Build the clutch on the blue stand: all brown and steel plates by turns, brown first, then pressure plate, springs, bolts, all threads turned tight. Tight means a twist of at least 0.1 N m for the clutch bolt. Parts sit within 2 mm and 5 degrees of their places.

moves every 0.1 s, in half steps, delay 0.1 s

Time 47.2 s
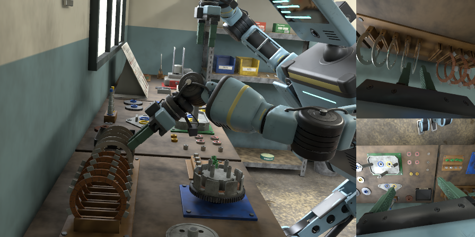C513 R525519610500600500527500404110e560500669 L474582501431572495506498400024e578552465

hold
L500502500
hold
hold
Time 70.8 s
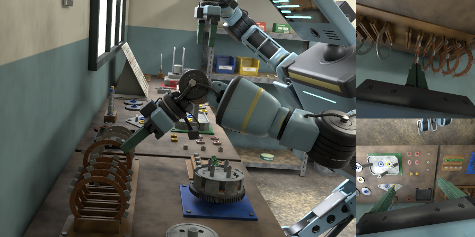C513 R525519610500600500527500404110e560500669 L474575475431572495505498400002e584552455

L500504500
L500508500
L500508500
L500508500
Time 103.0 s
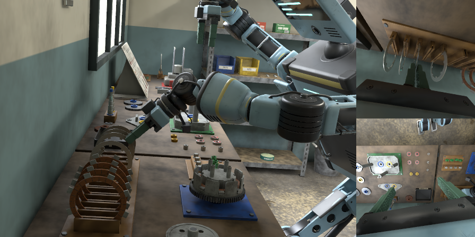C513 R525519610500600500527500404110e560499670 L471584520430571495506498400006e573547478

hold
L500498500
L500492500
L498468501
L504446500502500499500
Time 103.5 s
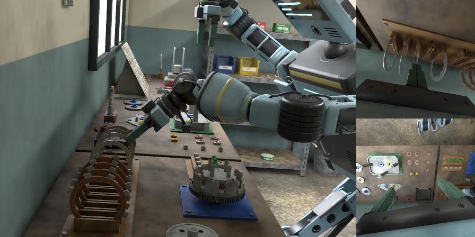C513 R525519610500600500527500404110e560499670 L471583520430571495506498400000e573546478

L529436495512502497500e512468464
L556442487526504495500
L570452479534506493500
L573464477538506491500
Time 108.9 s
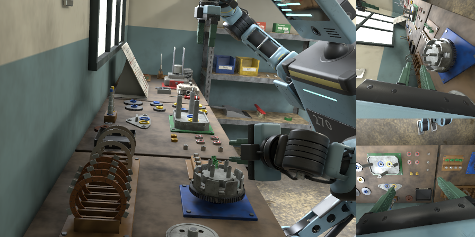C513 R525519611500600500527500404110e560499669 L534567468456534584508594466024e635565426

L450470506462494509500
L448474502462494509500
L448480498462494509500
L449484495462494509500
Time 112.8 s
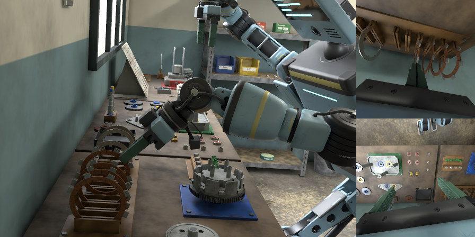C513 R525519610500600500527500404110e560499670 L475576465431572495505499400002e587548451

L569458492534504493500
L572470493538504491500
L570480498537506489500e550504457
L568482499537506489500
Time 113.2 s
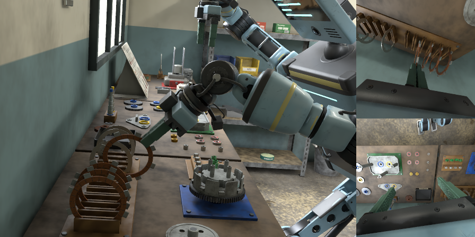C513 R525519610500600500527500404110e560499670 L488567464434574513504521402002e596548442

L566486500538506491500
L565490503538506491500
L564494505538506491500
L561496507536506492500
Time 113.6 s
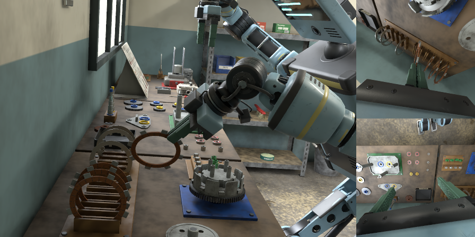C513 R525519610500600500527500404110e560499670 L502563465440571536502546411002e607550434

L559498508536508492500
L557500509536508492500
L553502511538506491500
L552504511538506491500e546522485
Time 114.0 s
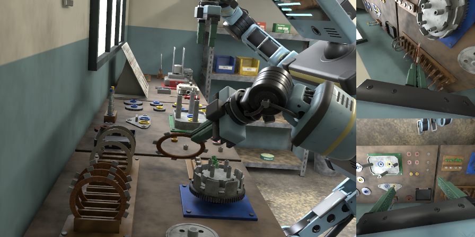C513 R525519610500600500527500404110e560499670 L515563467446562557501568427002e617555430

L550508512536506492500e546518485
L547510511536506492500
L543514513536506492500
L541516512536506492500
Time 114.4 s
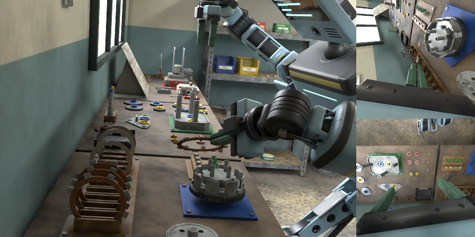C513 R525519610500600500527500404110e560499670 L525564469451547574503585448002e626560427

L539524513535506490500
L536530512535506490500
L527544510528504494500
L519554507518504496500
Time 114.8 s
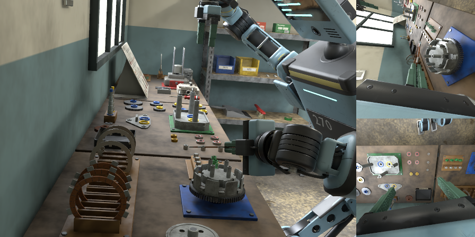C513 R525519610500600500527500404110e560499670 L534569472457529586507596472002e634566427

L509550505510502498500
L503538501
L500522500
hold
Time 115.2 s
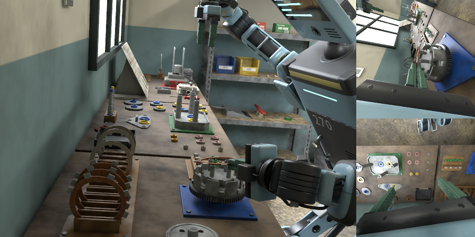C513 R525519610500600500527500404110e560499670 L537579473459521588509598481002e636572428

hold
L498500501
hold
L500500500
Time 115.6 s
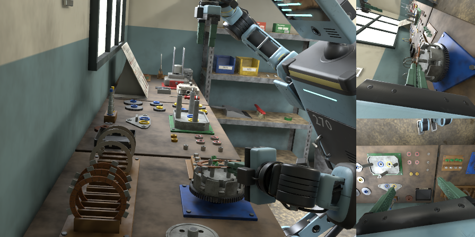C513 R525519610500600500527500404110e560499670 L537580473459522588509598480002e636572428

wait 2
L500510500
L500518500499502498500
L500522500
L499518498
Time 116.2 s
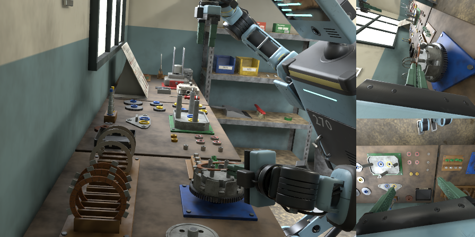C513 R525519610500600500527500404110e560499670 L537582473459522589509598480002e636573429

L500514500e500498500
L500510500
hold
hold
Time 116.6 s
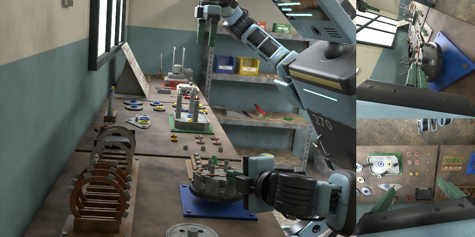C513 R525519610500600500527500404110e560499670 L537585473460522589509597480002e636573429

hold
L501498497500500500509
L503498492
L506496484
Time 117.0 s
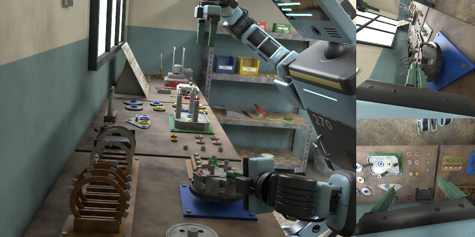C513 R525519610500600500527500404110e560499670 L537585473460522589509597480002e636573429

L511494475500500500509
L513494470498500501509
L512488473498500501521
L506464489
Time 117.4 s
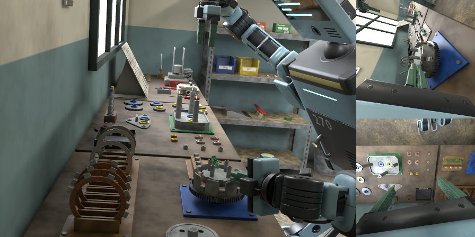C513 R525519610500600500527500404110e560499670 L539584469460523589509597479009e637572428

L499434503498498501500
L483420525486496502500
L466424546474496505500
L453438561466494507500
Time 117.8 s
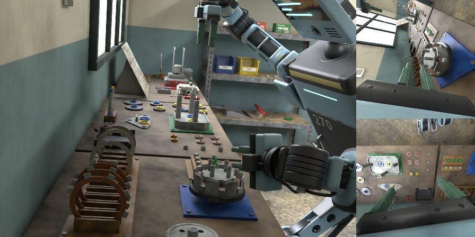C513 R525519610500600500527500404110e560499670 L536570471458529586508596472024e637567426

L448456568464494508500e443464505
L445468572462494509500
L446474574462494509500
L446478574463494511500
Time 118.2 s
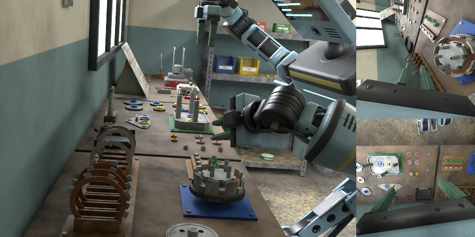C513 R525519610500600500527500404110e560499670 L525561485452548574505585448024e624560428

L445482572463494511500
L445488572462494509500
L446490574462494509500
L445494572462494509500e424454551
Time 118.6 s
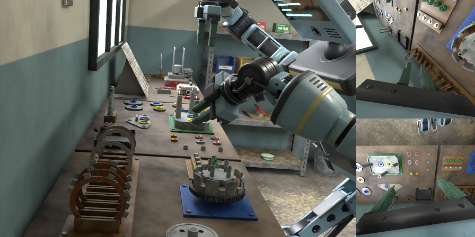C513 R525519610500600500527500404110e560499670 L513558501446563556502568426024e607553434

L444498570463494511500
L444504565463494511500
L443514562462494509500
L442522556462494509500
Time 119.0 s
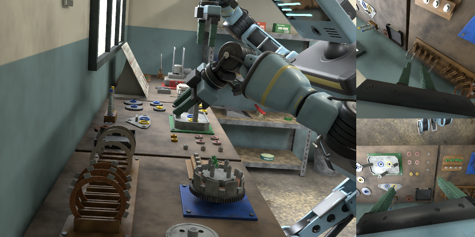C513 R525519610500600500527500404110e560499670 L500558516439572535502545411024e591544447

L442532551462496509500
L440546541463496511500
L440558532463494511500
L441564525465494510500e463500577
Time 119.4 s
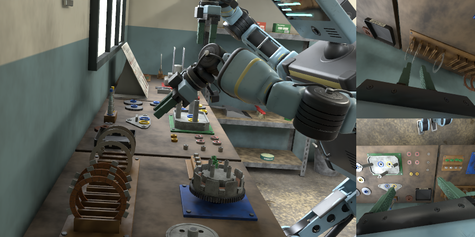C513 R525519610500600500527500404110e560499670 L487566526434574512503518402024e578540464

L443564520470496507500
L448558511480498505500
L453554504488498503500
L462542500
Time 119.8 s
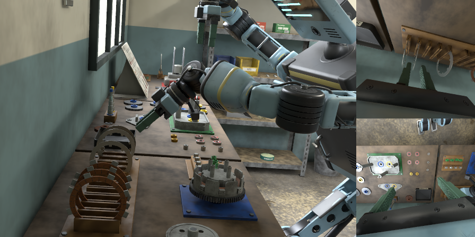C513 R525519611500600500527500404110e560499670 L476578529430572496505499400024e572542479

L473532499
L483516497
L493508499
hold
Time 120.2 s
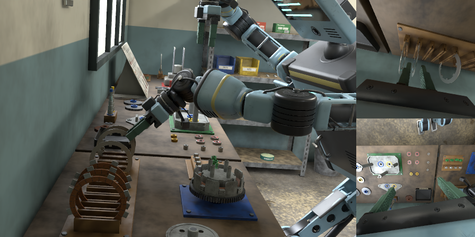C513 R525519610500600500527500404110e560499670 L471583529430571495505498400024e570545485

hold
hold
hold
L500500500500500500476
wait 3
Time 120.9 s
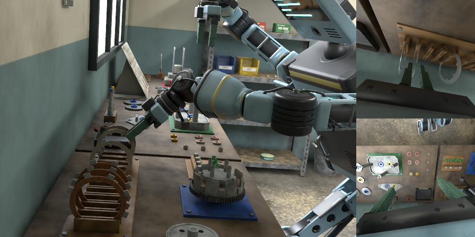C513 R525519610500600500527500404110e560499670 L471584529430571495505498400010e570546485

hold
L501498502
L500490500
L500468500
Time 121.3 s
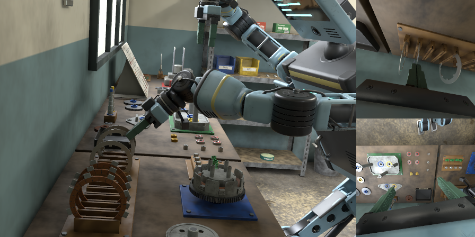C513 R525519610500600500527500404110e560499670 L471584529430571495505498400000e570546485

L506446499502500499500
L530438493514502496500e513470457
L555440486528504494500e524482423
L570452476533506491500e532496408
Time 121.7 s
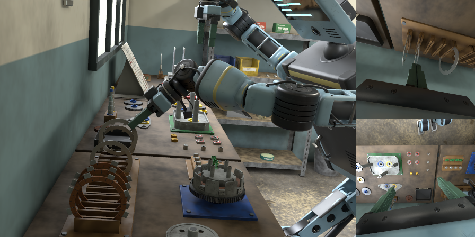C513 R525519611500600500527500404110e560499670 L472576529431572496505500400000e571541482

L575464476535506490500e538506410
L573474473538506491500
L571478467538506491500
L569484459538506491500
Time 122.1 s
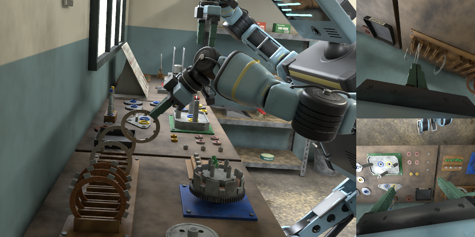C513 R525519610500600500527500404110e560499670 L488565524435574520502527404000e579542462

L569488453538506491500
L567494449537506489500
L565496446537506489500
L563498442538506491500e582530434
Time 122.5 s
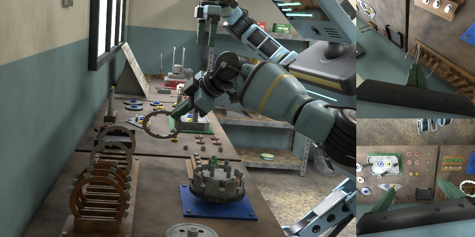C513 R525519610500600500527500404110e560499670 L503563514441569542501552415000e592549446

L561502436538506491500e585532441
L560504435538506491500e583534451
L556506436538506491500
L552508436536506492500
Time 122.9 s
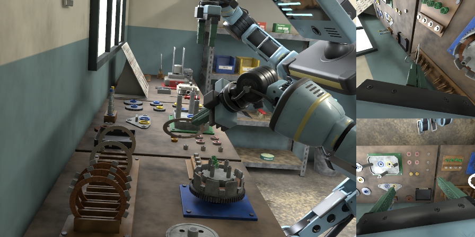C513 R525519610500600500527500404110e560499670 L516563502447558562501573432000e610556434

L549512435536506492500
L546514432538506491500
L543518431537506489500
L540522433535506490500
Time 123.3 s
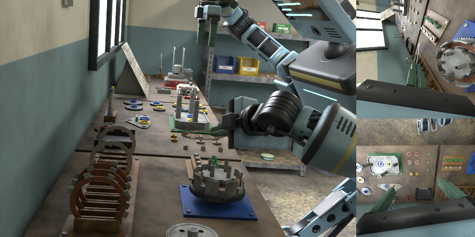C513 R525519610500600500527500404110e560499670 L527565488453542578504589454000e625563428

L537530437533506491500e544520495
L528542452526504495500
L517552470518502496500
L507550486
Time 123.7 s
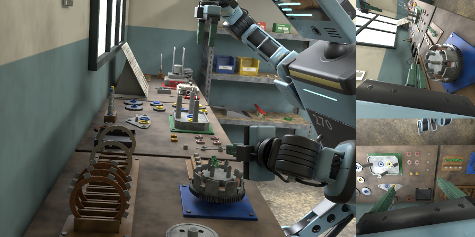C513 R525519610500600500527500404110e560499670 L535572475458525587508597476000e635568427

L500538496
L500520500
L501508502
hold
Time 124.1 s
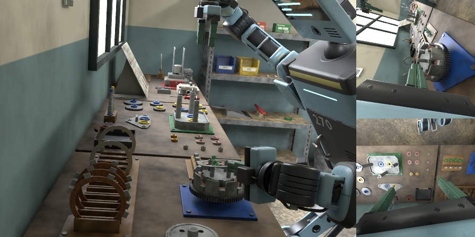C513 R525519610500600500527500404110e560499670 L536580473459522588508598480000e636571428

L500502500
hold
hold
hold
L499510503
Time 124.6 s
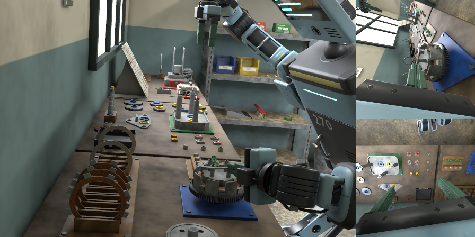C513 R525519610500600500527500404110e560499670 L537580473459522588509598480000e636572428

L499518503499500498500
L498522501
L497520499
L500516500
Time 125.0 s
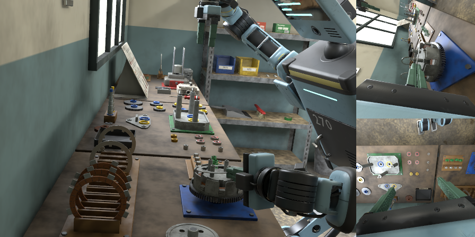C513 R525519610500600500527500404110e560499670 L536584473459523588510597479000e636573429

L502510499
L503502492
L505498487
L507498486
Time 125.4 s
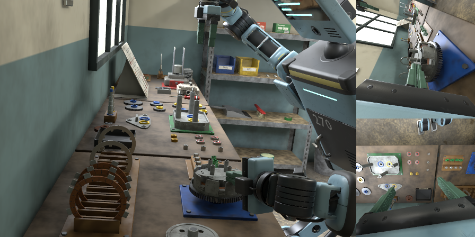C513 R525519611500600500527500404110e560499670 L536586474459522588509597480000e636574429

hold
hold
L505496487
L506496484
L511494475
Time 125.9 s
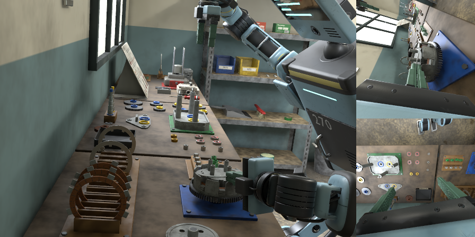C513 R525519611500600500527500404110e560499670 L536586474459522588509597480000e636574429

L514492465
L517490457
L519482451498500501524
L516454453e512466483
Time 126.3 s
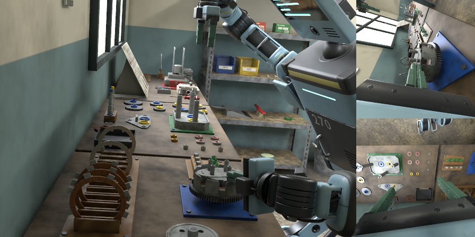C513 R525519611501600500527500404110e560499670 L537585473460522589509597480001e636574429

L508428474496500500500
L482420504486498502500
L463424506474496505500
L454440501466494507500
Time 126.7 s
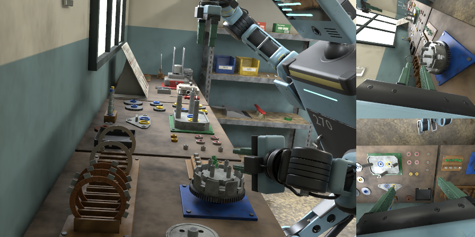C513 R525519610500600500527500404110e560499669 L537571467457528586508596472024e637567426

L452458496463494506500
L449468495461494507500
L447474491462494509500
L448480489462494509500
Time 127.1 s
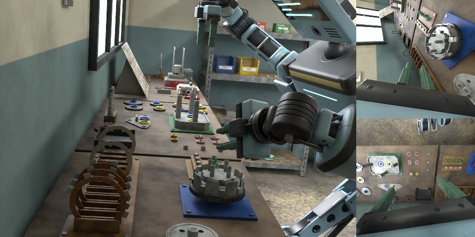C513 R525519610500600500527500404110e560499670 L527562466453546575506587451024e627559427

L450484483462494509500
L450486482463494511500
L450488482463494511500e464468512
L449492480462494509500e465468514
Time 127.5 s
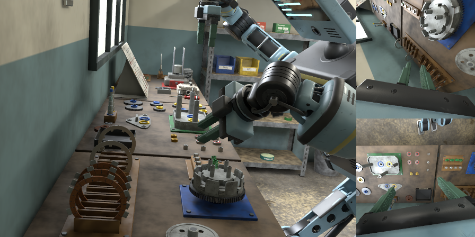C513 R525519610500600500527500404110e560499670 L515558462446563556503568426024e617553429

L447494481462494509500e464472517
L448504482462494509500
L446510483463494511500
L445518486463496511500
